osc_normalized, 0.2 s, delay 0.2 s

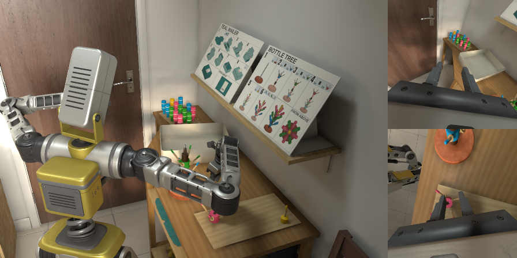R 281 -418 170, 14 27 -95, 89 -46 0, 30. L 462 142 378, 88 -12 -46, -13 -99 0, 46. Base. Camera -888 -609 1047, 86 20 -47, 24 -97 1

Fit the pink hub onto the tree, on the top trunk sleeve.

[-0.141, -0.195, -0.111, 0.005, -0.005, 0.169, 0.45, 0.000, 0.000, 0.000, 0.000, 0.000, 0.000, 0.16, 0.000, 0.000, 0.000]
